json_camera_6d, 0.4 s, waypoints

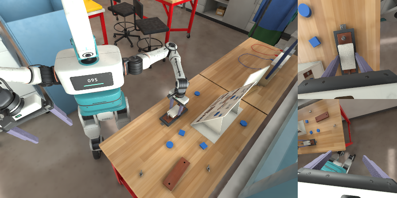R -369 121 612, 20 57 80, -88 47 -11, 128. L 185 81 1135, -4 66 75, -68 -57 46, 64. Base. Camera 948, 4 -66 -75
{"right": {"position": [-0.369, 0.121, 0.612], "rotation": [0.438, 0.675, -0.594, -0.876, 0.469, -0.112], "gripper": 0.128}, "left": {"position": [0.185, 0.081, 1.135], "rotation": [-0.729, 0.495, -0.472, -0.683, -0.565, 0.463], "gripper": 0.064}, "base": [0.000, 0.000, 0.000]}

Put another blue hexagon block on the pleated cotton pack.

{"right": {"position": [-0.368, 0.121, 0.612], "rotation": [0.437, 0.675, -0.594, -0.876, 0.469, -0.112], "gripper": 0.128}, "left": {"position": [0.185, 0.074, 1.127], "rotation": [-0.720, 0.502, -0.479, -0.693, -0.559, 0.456], "gripper": 0.071}, "base": [0.000, 0.000, 0.000]}
